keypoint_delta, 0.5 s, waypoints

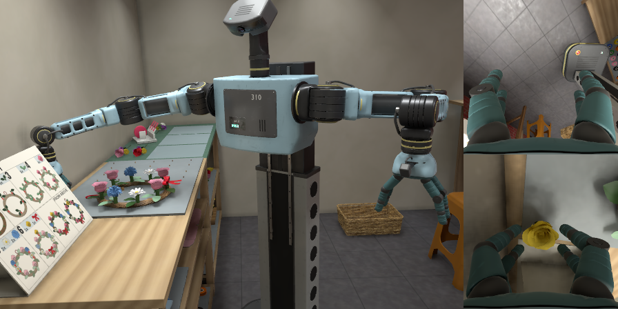R -631 449 1245, 3 100 -6, 98 -2 18, 56, tips 19 -36 131, 19 36 131, -19 36 131, -19 -36 131. L 386 354 810, 0 100 0, -79 0 62, 112, tips 19 66 131, 19 -66 131, -19 -66 131, -19 66 131. Base. Camera 513, -1 25 97, 100 5 0

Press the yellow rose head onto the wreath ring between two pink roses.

R500506500523500505477501496t500510500i500488500m500488500r500512500 L500500500
